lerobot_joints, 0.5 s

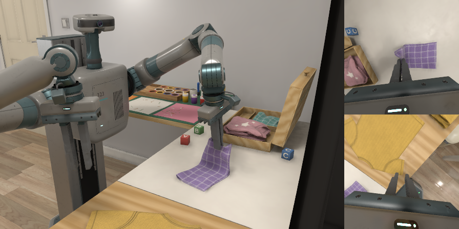R joints 125 76 -93 119 -70 110 -74, 434 -445 182, 8 0 -100, -86 -50 -7, 24. L joints 121 2 -117 80 -60 83 56, 621 -9 101, 4 20 -98, -18 -96 -21, 4. Torso joints 466. Base. Camera 980 -897 549, -49 80 -33, 85 52 -1
{"right_j1.pos": 125.5, "right_j2.pos": 76.1, "right_j3.pos": -92.7, "right_j4.pos": 118.7, "right_j5.pos": -69.7, "right_j6.pos": 109.7, "right_j7.pos": -74.2, "right_grip.pos": 19, "left_j1.pos": 121.3, "left_j2.pos": 2.3, "left_j3.pos": -117.1, "left_j4.pos": 80.5, "left_j5.pos": -60.4, "left_j6.pos": 83.4, "left_j7.pos": 56.1, "left_grip.pos": 3, "t1.pos": 465.7, "forward.pos": 0.0, "left.pos": 0.0, "turn_left.pos": 0.0}

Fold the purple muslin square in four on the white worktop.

{"right_j1.pos": 125.5, "right_j2.pos": 76.0, "right_j3.pos": -92.7, "right_j4.pos": 118.7, "right_j5.pos": -69.7, "right_j6.pos": 109.7, "right_j7.pos": -74.1, "right_grip.pos": 19, "left_j1.pos": 120.1, "left_j2.pos": -10.5, "left_j3.pos": -118.7, "left_j4.pos": 71.4, "left_j5.pos": -60.7, "left_j6.pos": 89.4, "left_j7.pos": 58.9, "left_grip.pos": 5, "t1.pos": 465.7, "forward.pos": 0.0, "left.pos": 0.0, "turn_left.pos": 0.0}
